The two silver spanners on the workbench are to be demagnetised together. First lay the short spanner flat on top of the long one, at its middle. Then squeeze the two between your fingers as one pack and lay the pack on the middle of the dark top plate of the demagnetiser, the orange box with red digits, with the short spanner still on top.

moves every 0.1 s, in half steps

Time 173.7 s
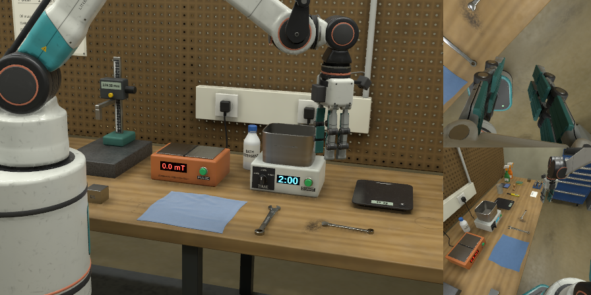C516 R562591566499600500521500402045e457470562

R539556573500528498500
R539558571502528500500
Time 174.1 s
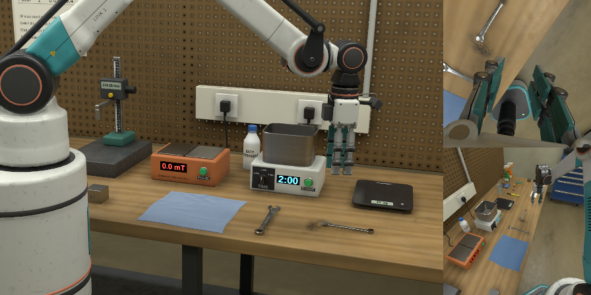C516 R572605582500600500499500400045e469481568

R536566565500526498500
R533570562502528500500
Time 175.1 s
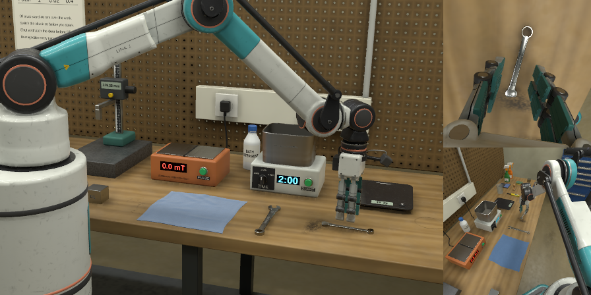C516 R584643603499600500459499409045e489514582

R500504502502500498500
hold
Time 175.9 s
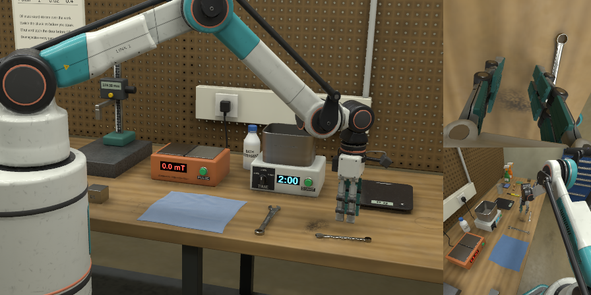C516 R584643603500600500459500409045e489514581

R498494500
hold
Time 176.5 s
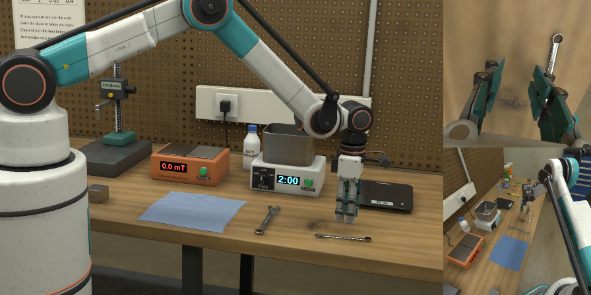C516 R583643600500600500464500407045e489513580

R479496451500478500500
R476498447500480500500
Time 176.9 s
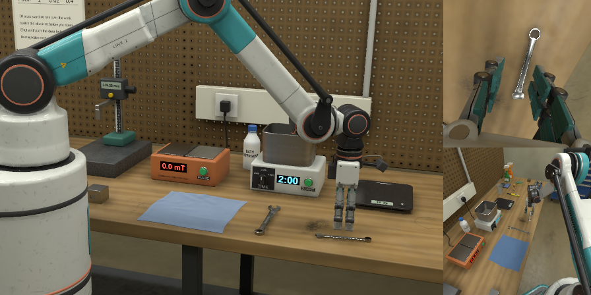C516 R578643589500600501478501402045e488509575

R491496477
R495496491498500500500
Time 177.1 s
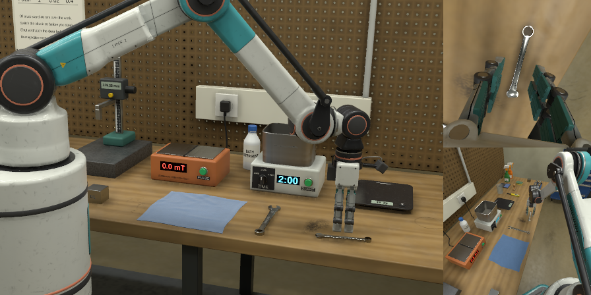C516 R578643587500600500478500402045e488508574

hold
hold
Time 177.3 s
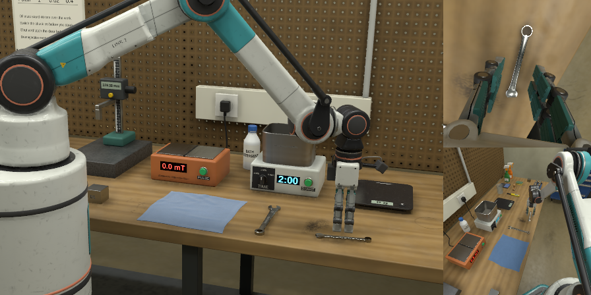C516 R578643587500600500478500402045e488508574

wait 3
R498498502
hold
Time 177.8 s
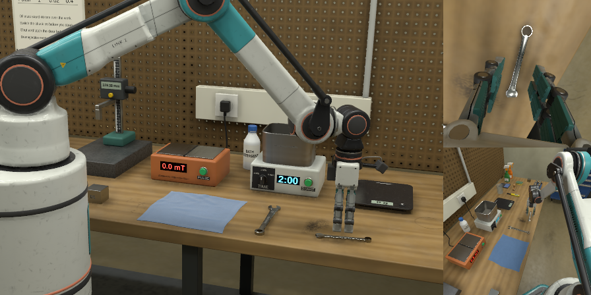C516 R578643588500600500478500402045e488508574

hold
hold
R500506500500500500486
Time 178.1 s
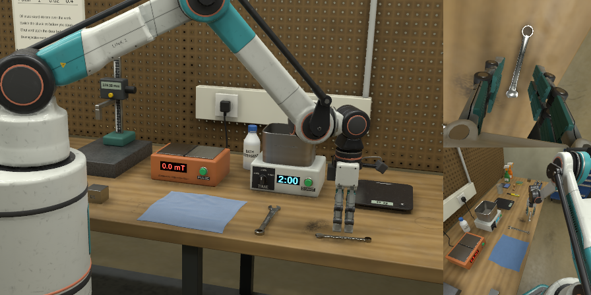C516 R578643588500600500478500402045e488508574

R502516498
R502522498
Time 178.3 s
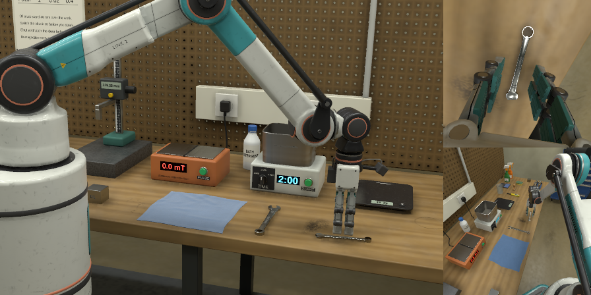C516 R578645587500600500478500402045e489510574

R502524498
R500520500
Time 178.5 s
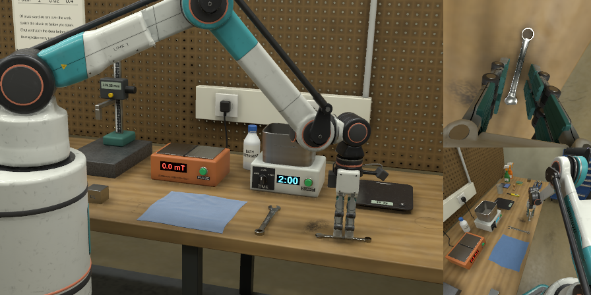C516 R578648587500600500478500402031e490512574

R498512500
R498506500
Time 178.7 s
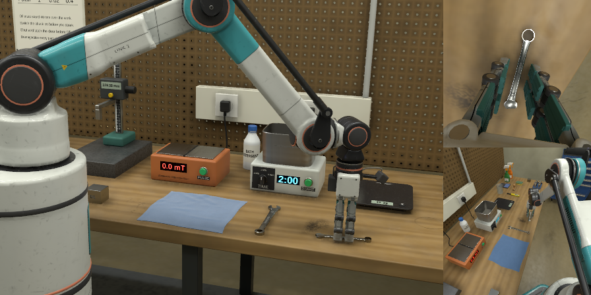C516 R578650587500600500478500402031e490514574

R498502500500498500468
hold
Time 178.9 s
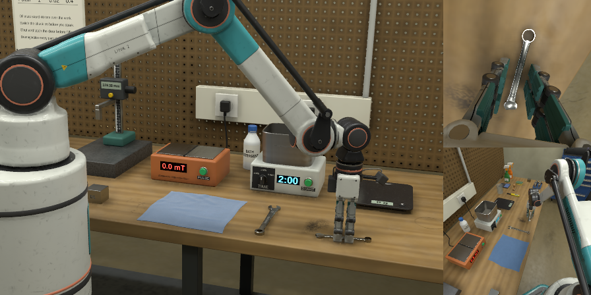C516 R578650587500600500479500402031e490514574

R498500500500500500500
hold
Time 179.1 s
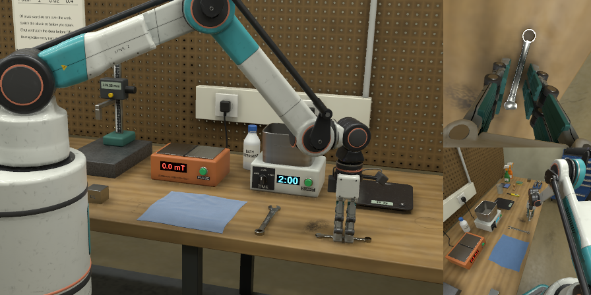C516 R578651587500600500479500402019e491514574

hold
hold
R498496500
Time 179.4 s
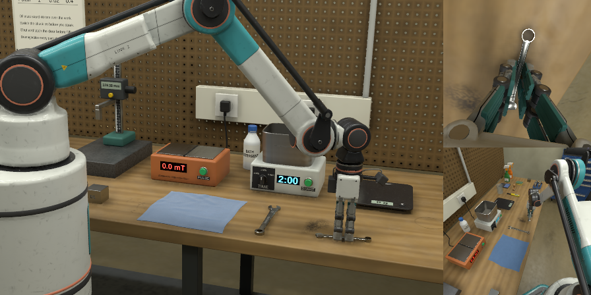C516 R578651587500600500479500402011e491514574

R498486500
R498474500500498500500
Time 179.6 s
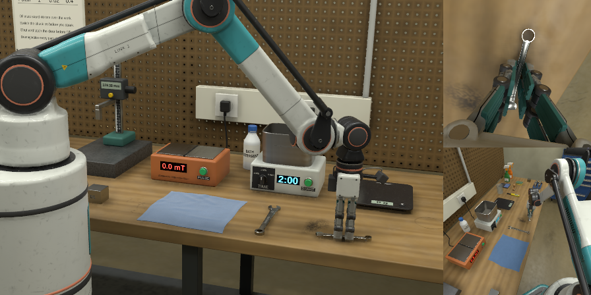C516 R579649587500600500479500402011e490514574

R494454501500490500500
R486438504500480500500
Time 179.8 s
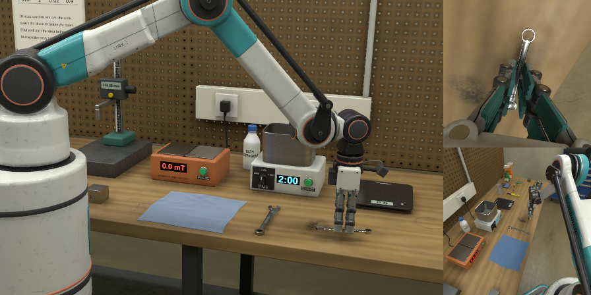C516 R578644587500600500484500401011e489510574

R468438515500466500500
R449450524500452500500
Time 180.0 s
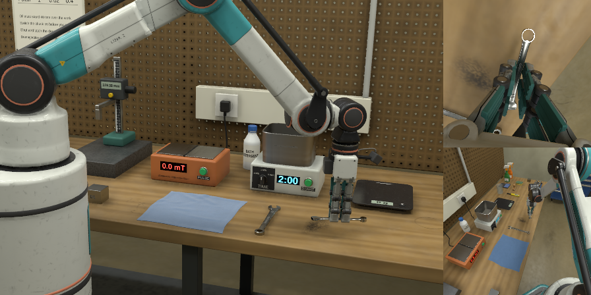C516 R574637589500600500500500400011e486504574

R438470529500442500500
R432486532500436500500
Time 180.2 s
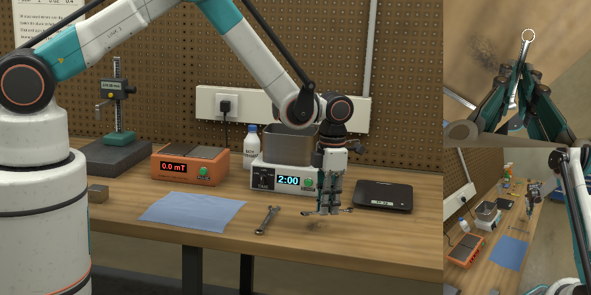C516 R566635593500600500523500403011e482498576

R428494533500434500500
R426498533500434500500
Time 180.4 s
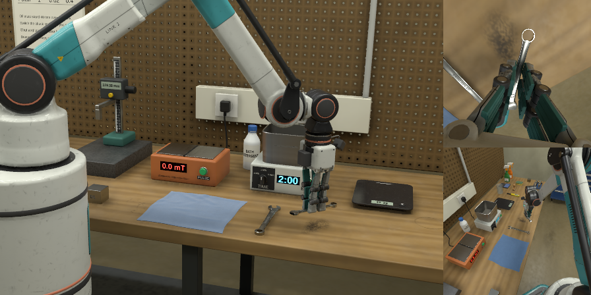C516 R558635597501600500548499412011e479494578

R428498533500436502500
R428498533500436502500
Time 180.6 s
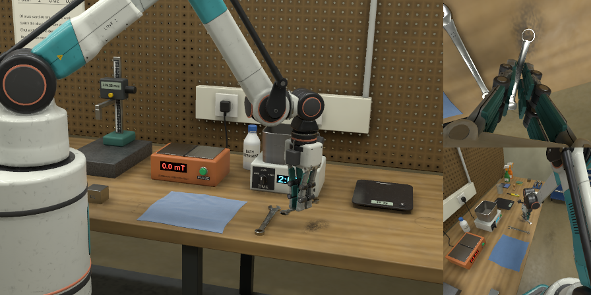C516 R550635600500600500568500427011e476491580

R428500533500436502500
R428498531500440502500
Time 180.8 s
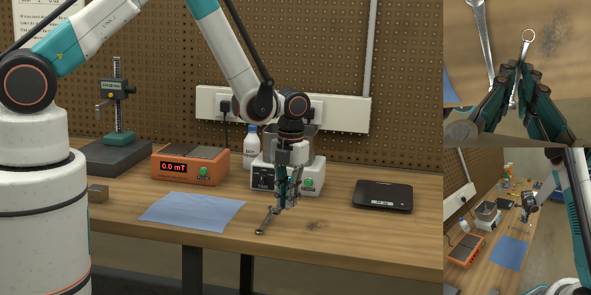C516 R542635604500600500584500446011e473488583

R433498528500450500500
R441498525500464500500
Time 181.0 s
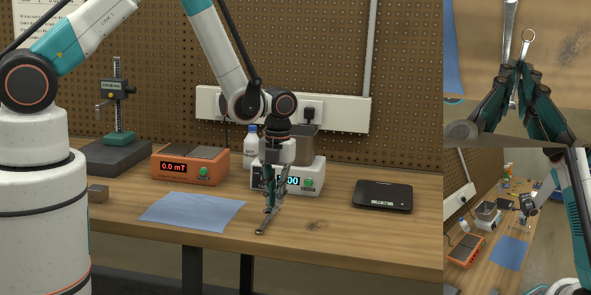C516 R535635607501600500592499461011e471486585

R459498520500478502500
R473498512500490502500
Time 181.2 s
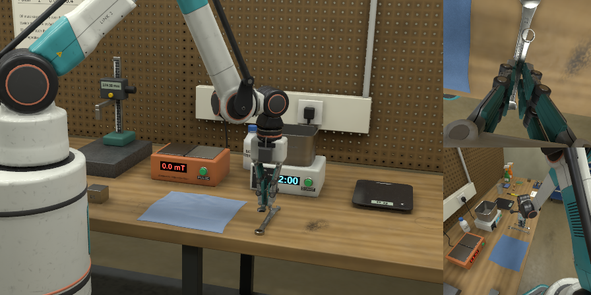C516 R531636609500600500595500468011e469485586

R486498504
hold
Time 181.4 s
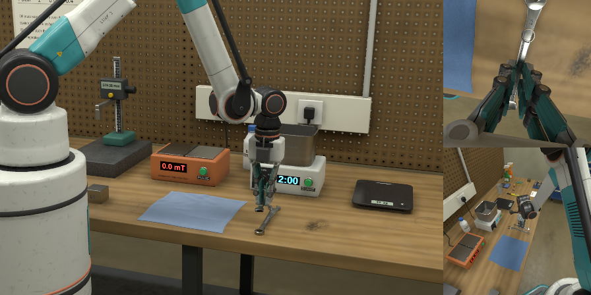C516 R530636610500600500595500468011e469485587

hold
hold
hold
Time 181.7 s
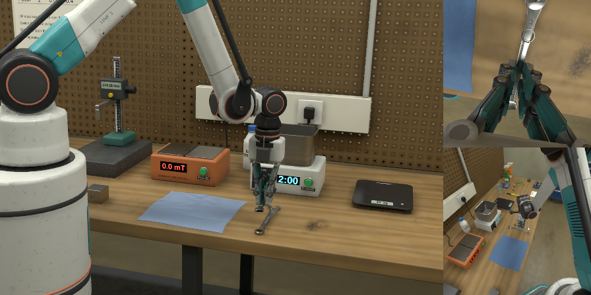C516 R530636610500600500595500468011e469485587

R503506504
R505518509
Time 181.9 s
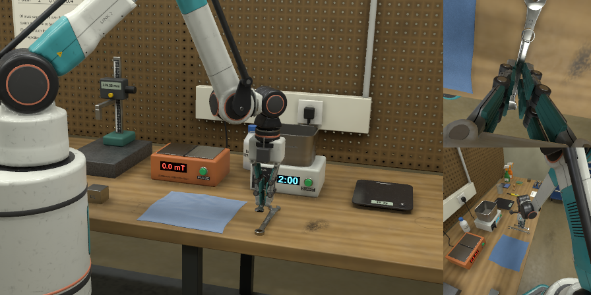C516 R530636610500600500595500468011e469485587

R511530517
R513538518
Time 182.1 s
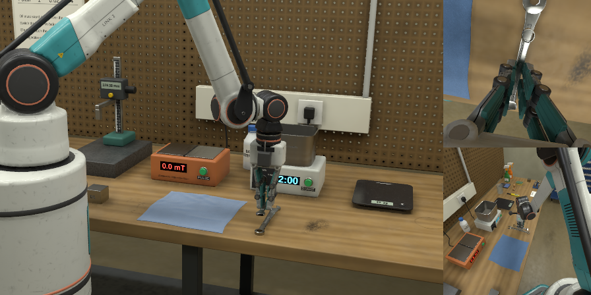C516 R532640612500600500595500468011e471489589

R510536515
R505530509
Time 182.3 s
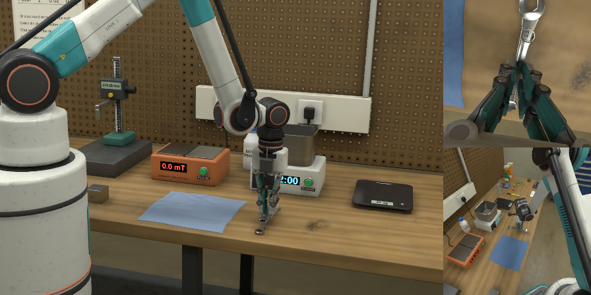C516 R533645614500600500595500468011e474493591

R501520504
R498514500
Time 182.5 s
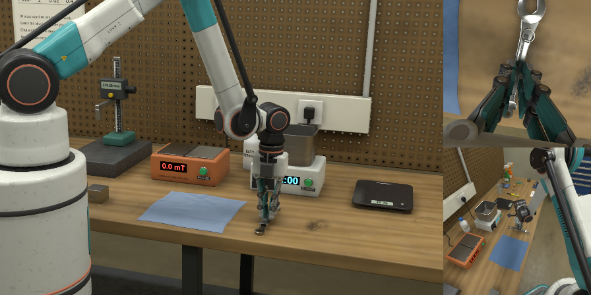C516 R533648614500600500595500468011e475495591

R498508498
R500504500500498500521
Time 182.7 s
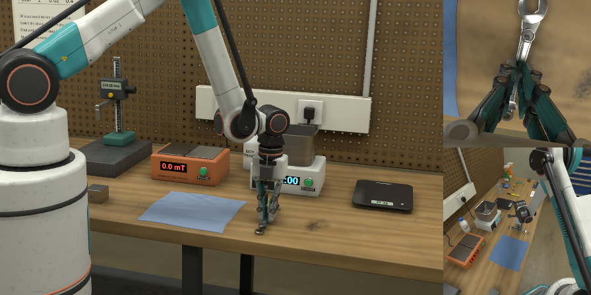C516 R533649614500600500595500468011e476496592

hold
hold
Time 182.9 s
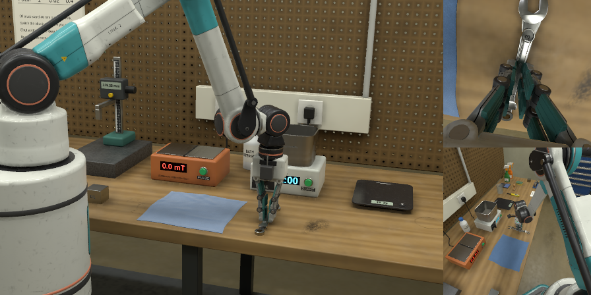C516 R533649614499600499595500469011e476496592

hold
hold
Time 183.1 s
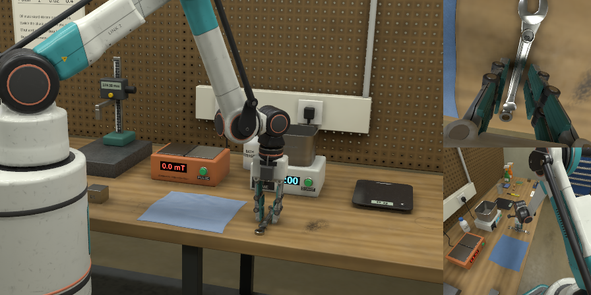C516 R533649614500600500595500469033e476497592

hold
R497496496
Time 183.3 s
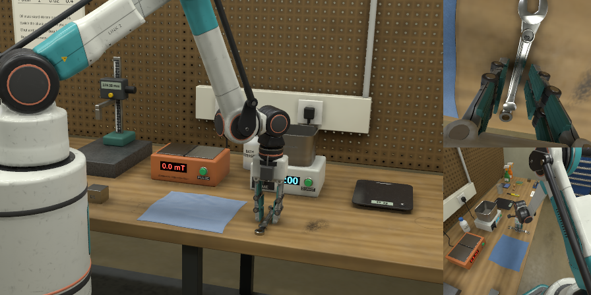C516 R533649614500600500595500469033e476497592

R496498488
R493500481
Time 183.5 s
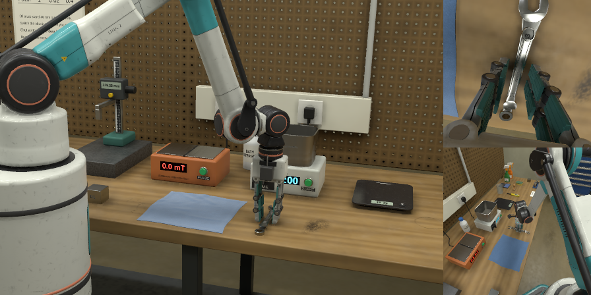C516 R533649613500600500595500469033e476496591

R491502477
R491502477
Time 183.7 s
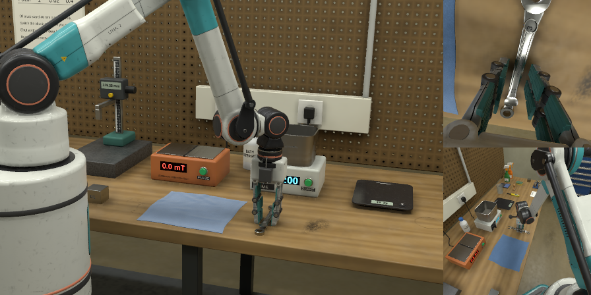C516 R532650611500600500595500469033e477496590

R493502483
R497502490
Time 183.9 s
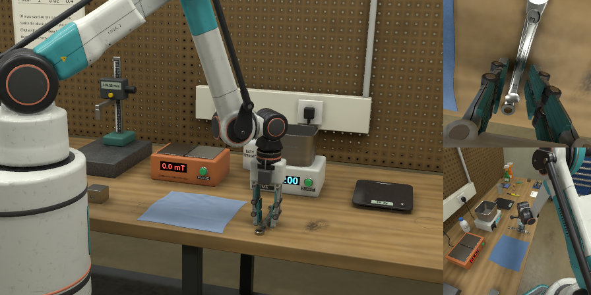C516 R532650609500600500595500469033e477496589

hold
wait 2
R498502498500500500490
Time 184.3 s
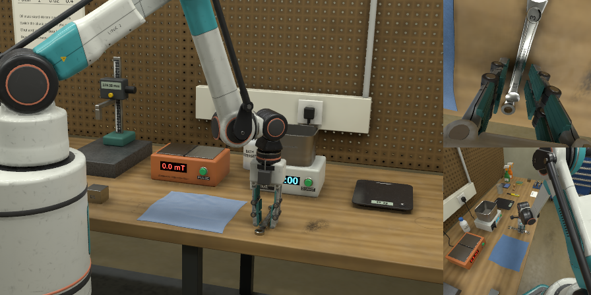C516 R532650609500600500595500469033e477496589

R497502496500500500490
R497502496500500500490
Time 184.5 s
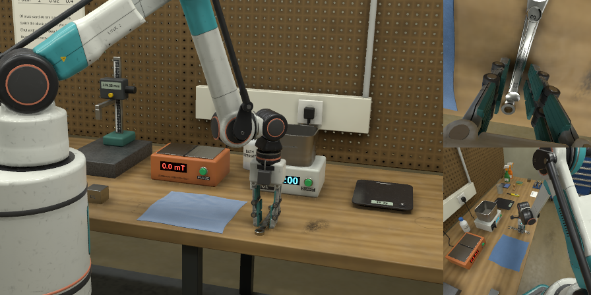C516 R531650609500600500595500469025e477496589

R500502498500500500490
R500500500500500500490
